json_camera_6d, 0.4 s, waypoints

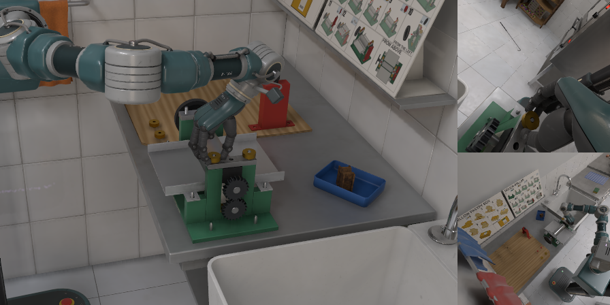R -33 7 1380, -6 86 51, -91 16 -39, 24, tips 15 24 124, 24 63 126, 6 64 125, -10 40 66, -22 39 59. Base. Camera 1739, 6 -86 -51
{"arm": {"position": [-0.033, 0.007, 1.380], "rotation": [0.415, 0.484, -0.771, -0.908, 0.164, -0.386], "gripper": 0.024, "thumb": [0.015, 0.024, 0.124], "index": [0.024, 0.063, 0.126], "middle": [0.006, 0.064, 0.125], "ring": [-0.010, 0.040, 0.066], "little": [-0.022, 0.039, 0.059]}, "base": [0.000, 0.000, 0.000]}

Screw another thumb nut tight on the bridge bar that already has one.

{"arm": {"position": [-0.032, 0.007, 1.380], "rotation": [0.415, 0.484, -0.771, -0.908, 0.164, -0.385], "gripper": 0.006, "thumb": [0.017, 0.048, 0.118], "index": [0.022, 0.055, 0.122], "middle": [0.006, 0.055, 0.121], "ring": [-0.010, 0.041, 0.063], "little": [-0.021, 0.040, 0.057]}, "base": [0.000, 0.000, 0.000]}
